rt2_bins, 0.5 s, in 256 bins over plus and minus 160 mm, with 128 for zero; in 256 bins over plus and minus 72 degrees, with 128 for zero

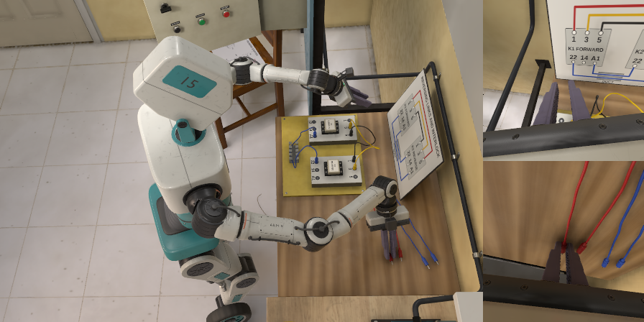R 576 -388 17, -8 -54 -84, 99 -15 0, 10. L 712 124 175, 70 -6 -71, -8 -100 0, 21. Base. Camera 68 -915 1708, 8 53 -84, 95 -31 -11

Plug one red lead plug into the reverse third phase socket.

0 136 119 184 130 126 139 254 110 111 127 128 129 122 196 128 128 128
